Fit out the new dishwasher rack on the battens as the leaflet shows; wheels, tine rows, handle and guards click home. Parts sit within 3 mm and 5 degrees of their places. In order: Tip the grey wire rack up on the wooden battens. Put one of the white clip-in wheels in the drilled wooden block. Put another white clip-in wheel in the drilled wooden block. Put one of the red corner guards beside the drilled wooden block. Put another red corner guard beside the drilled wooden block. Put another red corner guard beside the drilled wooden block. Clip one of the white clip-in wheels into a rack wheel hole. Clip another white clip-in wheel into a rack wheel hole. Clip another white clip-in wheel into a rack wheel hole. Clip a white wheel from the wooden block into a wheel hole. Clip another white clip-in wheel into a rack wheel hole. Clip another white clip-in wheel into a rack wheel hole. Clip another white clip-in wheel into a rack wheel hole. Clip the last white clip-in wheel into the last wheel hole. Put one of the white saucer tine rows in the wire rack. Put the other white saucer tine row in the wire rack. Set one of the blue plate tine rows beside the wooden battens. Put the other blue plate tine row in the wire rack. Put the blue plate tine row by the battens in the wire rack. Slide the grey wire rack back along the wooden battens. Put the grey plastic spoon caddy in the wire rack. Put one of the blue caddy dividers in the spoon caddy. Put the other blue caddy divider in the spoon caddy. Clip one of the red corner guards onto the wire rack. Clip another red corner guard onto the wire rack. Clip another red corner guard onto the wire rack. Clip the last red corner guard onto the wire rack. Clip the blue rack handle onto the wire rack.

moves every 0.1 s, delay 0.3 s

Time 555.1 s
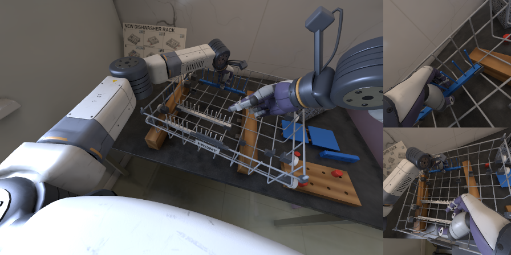C551 R530562318418557508543550575027t516518625i515576626m507543574r490540566l479539560e630553264 L542603400501600498442499419025t515474624i521433625m503434625r487435622l472435610e458553337

Re500499500 L500483500e500488500
L500474500
L500465500r500499500
L501461499
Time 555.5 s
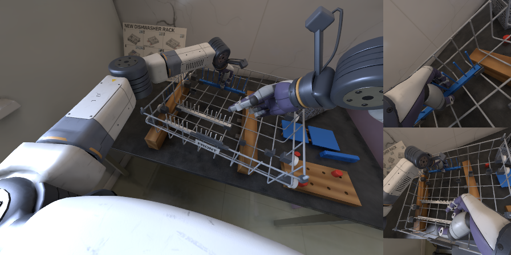C551 R530562318418557508543550575027t516518625i515576626m507543574r490540566l479539560e630553264 L542601400501600498442498419022t515472624i521435625m504434625r488435622l473432610e458552337

L501459500
L500460500
L500468500
L499479500e503487498
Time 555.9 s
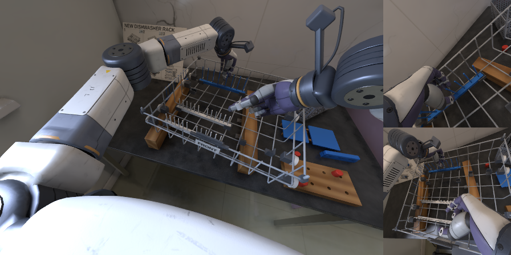C551 R530562318418557508543550575027t516518625i515576626m507543574r490540566l479539560e630553264 L543585400501600498442499419022t515472624i521435625m504434625r488434622l473432610e458545337

L500490500
L500497500
hold
hold
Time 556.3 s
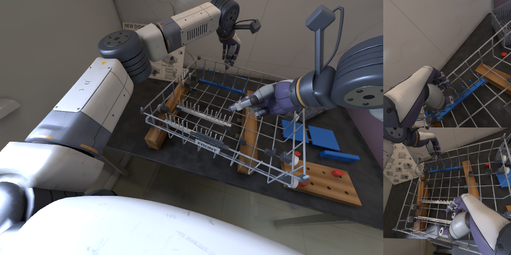C551 R530562318418557508543550575027t516518625i515576626m507543574r490540566l479539560e630553264 L542573400501600498442499419022t515472624i521435625m504434625r488434622l473432610e460538336

Lt500501500i500498500m500501500
Lt499509502i499488503m500508494r500505497l500501499
Lt499523502i497474502m501521476r501518485l503513494
Lt500534499i495467498m502521459r502528463l506525480
Lt501531497i496473496m501512463r502520454l506526463
Lm501500478r501507466l503515458
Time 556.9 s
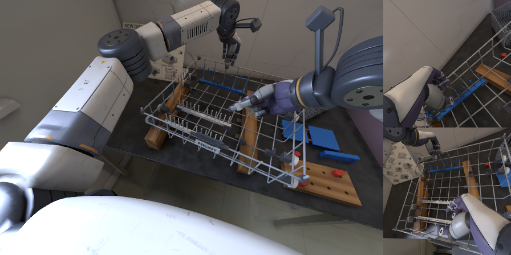C551 R530562318418557508543550575027t516518625i515576626m507543574r490540566l479539560e630553264 L542573400501600498442498419029t514477626i520427627m504440621r488437620l473433609e460538335

Li499494498m501501491r500497484l500503474
Lm501500495r500500495l500499489
Lm500500496r500500498l500499497
Lr500500498
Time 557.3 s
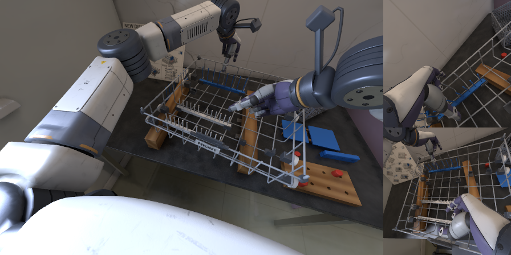C551 R530562318418557508543550575027t516518625i515576626m507543574r490540566l479539560e630553264 L542573400501600498442498419070t515511623i516395624m506456579r490461572l479462566e460538335

L496499501500500499500t500484501i500518502r500499497
L489497502499499498500
L476494503498498497500t500486501i500516501
L463491504498497495500t500488500i500511500
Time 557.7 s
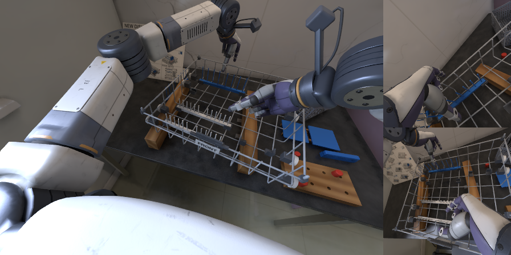C551 R530562318418557508543550575027t516518625i515576626m507543574r490540566l479539560e630553264 L542573400501600498442498419072t515512623i515394623m506456575r490460568l479461560e460538335

L453489506497496493500i500507500m500500499l500500499
L449489507496496492500t501473497i502525497m500500497r500500498l500500498e450501497
L448491507496495492500t500494500i500506500m500500499r500500499l500500499
L448496506496495492500t500503500i499496500m500500501r500500501l501501500
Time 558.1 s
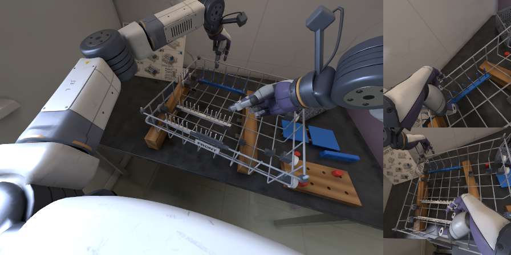C551 R530562318418557508542550575027t516518625i515576626m507543574r490540566l479539560e630553264 L530570402507600496445500417040t515492625i515417625m506456575r490460566l479461560e450538336

L447502506496496492500
L447507507496496492500r500500501
L447510507496495492500e460513487
L447511507496495492500e463511486
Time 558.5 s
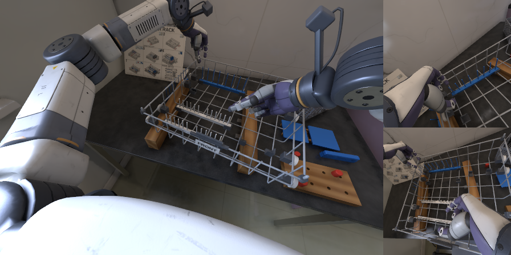C551 R530562318418557508543550575027t516518625i515576626m507543574r490540566l479539560e630553264 L508567404519598491451502413029t515484624i515423625m506456574r490460566l479461559e429540335

L448511507496496492500
L447512506496496492500
L447512506496495492500
L447511507497495492500
